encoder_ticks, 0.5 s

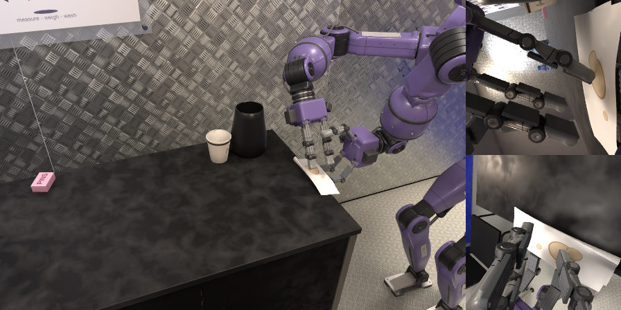R joints 102 67 -62 89 113 -68 40, 661 -59 915, 0 57 -82, 0 -82 -57, 38. L joints 145 20 -139 115 21 -101 -113, 666 -42 937, 100 0 0, 0 0 -100, 128. Torso joints 334. Camera 1194 672 1536, -30 -77 -57, -93 36 1
3212,2805,1344,3056,3333,1277,2509,38,3701,2271,471,3354,2288,900,766,128,334

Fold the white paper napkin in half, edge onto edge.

3215,2800,1343,3045,3333,1274,2504,38,3701,2270,471,3354,2288,899,766,128,334
